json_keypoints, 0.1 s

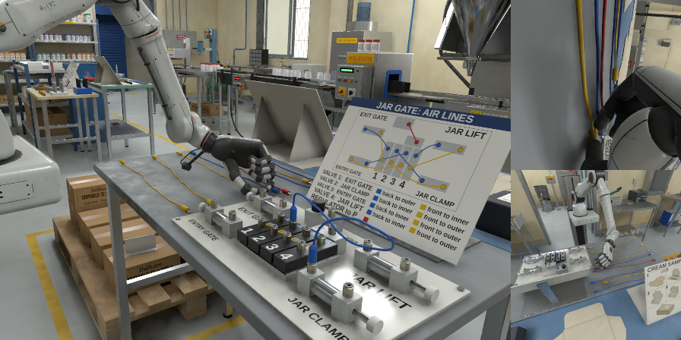R 702 -76 7, -3 -82 -57, 100 -4 0, 2, tips 24 49 155, 26 83 158, 9 62 105, -14 57 93, -30 55 85. Base. Camera -2 -849 390, 63 72 -29, 76 -65 2
{"arm": {"points": [706.3, 22.0, 76.1, 691.5, -75.7, 7.1, 713.0, -76.7, 7.2], "thumb": [24.0, 49.4, 155.1], "index": [25.5, 82.8, 157.5], "middle": [9.1, 61.7, 105.1], "ring": [-13.8, 57.1, 93.5], "little": [-30.5, 55.1, 84.8]}, "base": [0.0, 0.0, 0.000]}

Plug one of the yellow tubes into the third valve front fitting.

{"arm": {"points": [705.0, 21.9, 72.8, 690.4, -75.8, 4.0, 710.7, -76.7, 4.0], "thumb": [25.0, 53.4, 154.1], "index": [26.4, 77.6, 156.4], "middle": [9.0, 61.8, 105.0], "ring": [-13.8, 57.5, 92.9], "little": [-30.0, 55.6, 84.4]}, "base": [-0.2, -0.1, 0.000]}
